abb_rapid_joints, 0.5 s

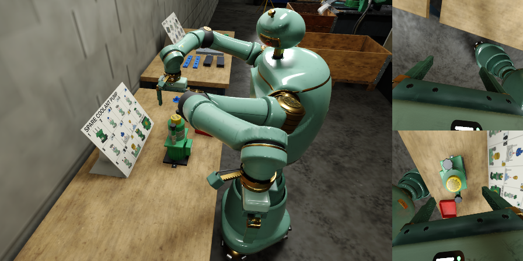R joints 115 3 -96 78 -107 108 134, 475 42 303, 0 0 -100, 100 -8 0, 110. L joints 111 14 68 109 25 129 5, 205 580 360, 0 0 -100, 0 -100 0, 110. Torso joints 318. Base. Camera 299 899 853, 7 -78 -63, -99 -10 2
T_ROB_R: MoveAbsJ [115.0,2.8,-95.6,78.1,-107.2,108.3,134.0], vmax, fine, tool0;
T_ROB_R: g_MoveTo 110.0;
T_ROB_L: MoveAbsJ [110.8,14.1,68.0,109.4,24.7,129.4,5.3], vmax, fine, tool0;
T_ROB_L: g_MoveTo 110.0;
Set_torso [318.2];
Set_base [0.0,0.0,0.0];

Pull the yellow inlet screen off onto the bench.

T_ROB_R: MoveAbsJ [111.2,2.0,-96.3,79.9,-108.9,104.8,137.5], vmax, fine, tool0;
T_ROB_R: g_MoveTo 63.4;
Set_base [0.0,-0.1,0.0];
